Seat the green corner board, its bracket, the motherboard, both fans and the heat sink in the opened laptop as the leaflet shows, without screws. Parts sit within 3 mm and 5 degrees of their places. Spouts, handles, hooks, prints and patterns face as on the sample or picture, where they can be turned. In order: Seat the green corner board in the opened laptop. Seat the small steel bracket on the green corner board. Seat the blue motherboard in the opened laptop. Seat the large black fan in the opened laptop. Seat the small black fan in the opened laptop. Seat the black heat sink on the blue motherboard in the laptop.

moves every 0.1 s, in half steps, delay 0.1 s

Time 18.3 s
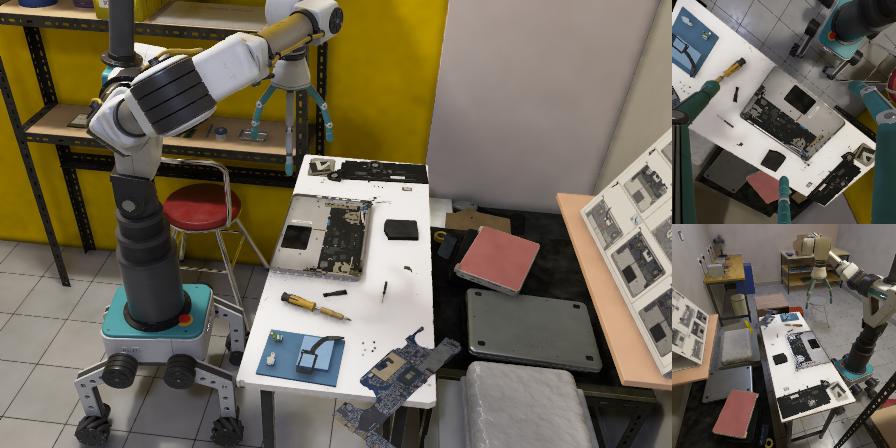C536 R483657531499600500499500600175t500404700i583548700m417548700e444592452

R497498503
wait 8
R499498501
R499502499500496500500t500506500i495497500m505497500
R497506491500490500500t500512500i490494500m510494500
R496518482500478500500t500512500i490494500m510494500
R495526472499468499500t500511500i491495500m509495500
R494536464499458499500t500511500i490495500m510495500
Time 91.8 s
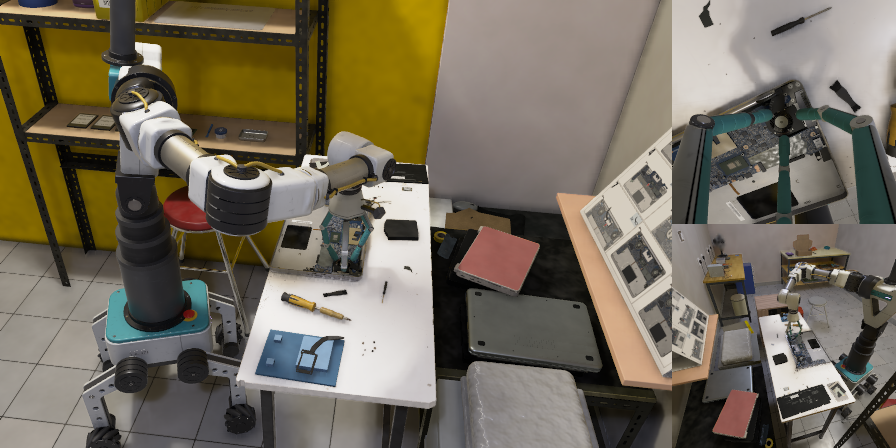C536 R514727520500600500411500455034t500477699i521512699m480512699e465635449

R500500503t500503499i496498499m504497499
R499502501t500500501i499500500m501499500
R499504501t500502500i498499500m502498500
R496506501t500506498i493496498m507496498
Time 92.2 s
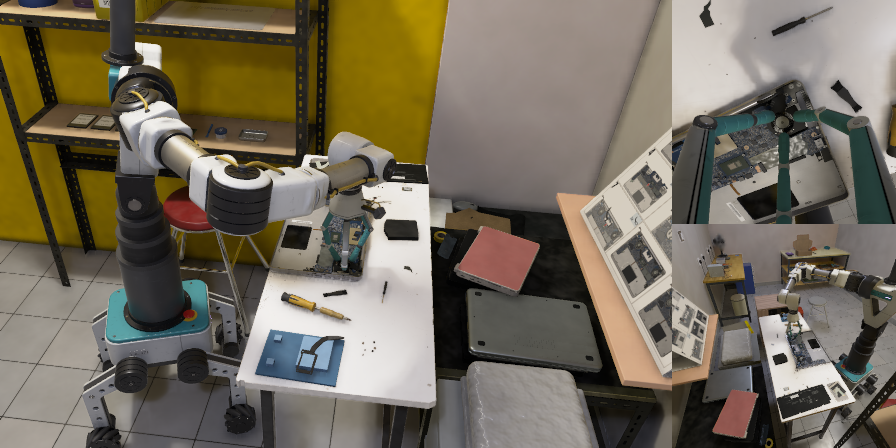C536 R515727520500600500411500455028t500479699i518510699m483510699e465635449

Rt500499500i500500501m499501501
R497502500500502500500m497502501
hold
R499498499500504500500
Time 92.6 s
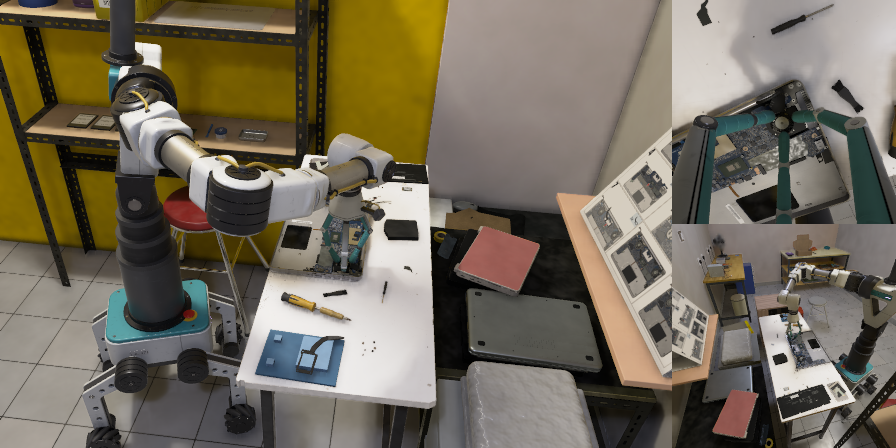C536 R514728520500600500411500455026t500479699i516510699m484509699e465635449

Ri502501500m498501500
R497498497500504500500i503501500
Rm498502500
Rm498501501
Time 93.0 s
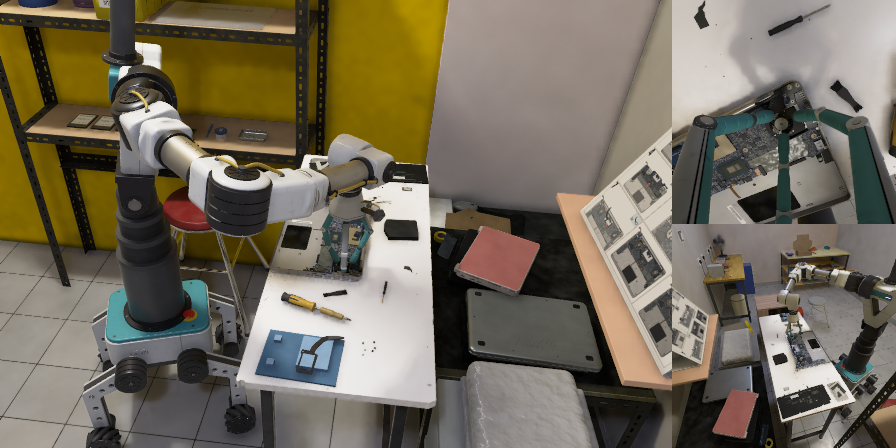C536 R514728520500600500410500457029t500479699i518510699m482510699e465635449

Ri499500500m499501501
R497494503
R499488501
R499482501
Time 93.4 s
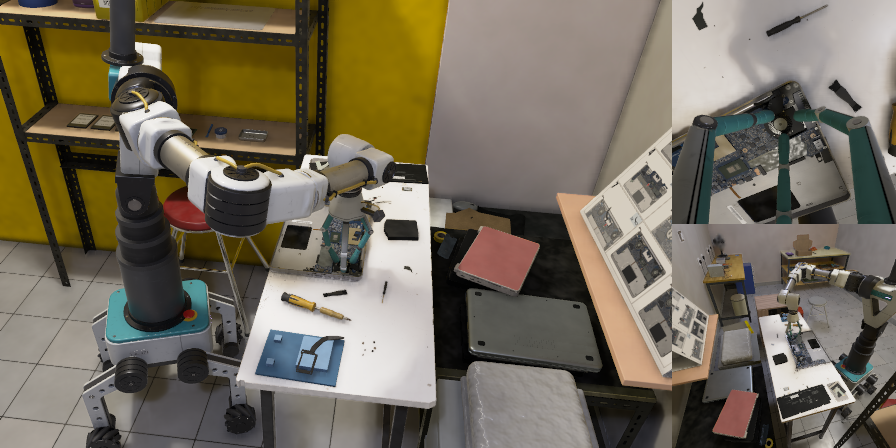C536 R514728520500600500409500457029t500479699i518511699m482511700e465635448

R499478501
R497482503m501499499
hold
hold
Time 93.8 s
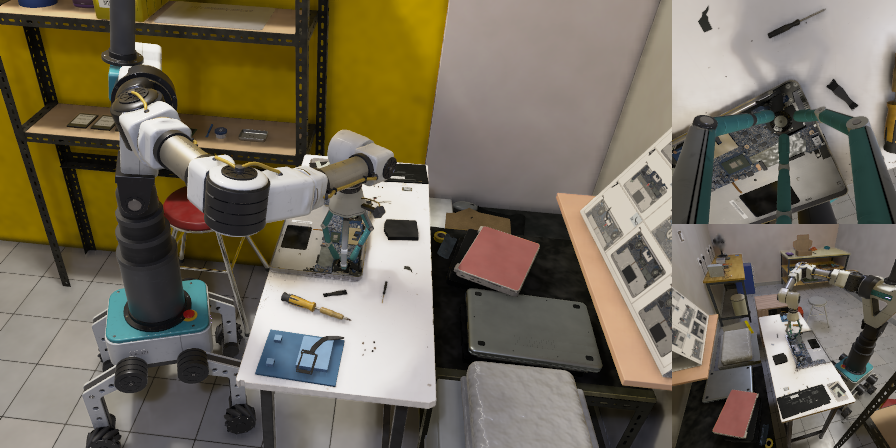C536 R514725520500600500410500457029t500479699i518510699m482510699e464635448

R497496500
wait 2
R499486501
R499474501
R497462503
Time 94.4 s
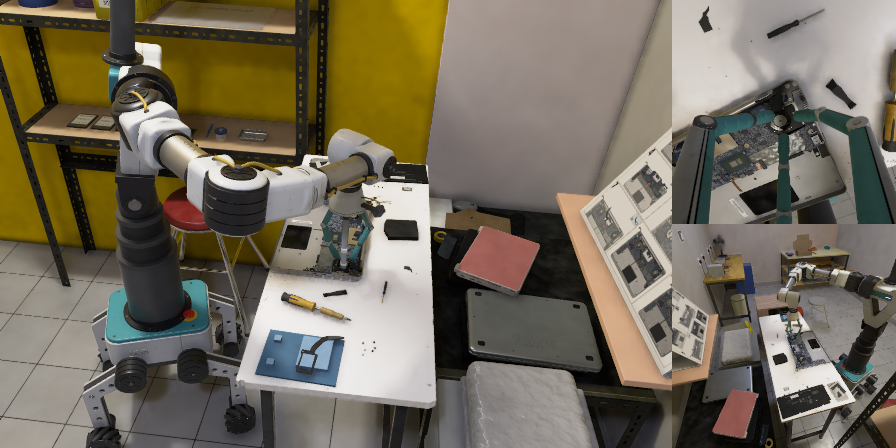C536 R514724519500600500410500457029t500479699i518510699m482510699e464635448

R497458503
R499468501
hold
hold
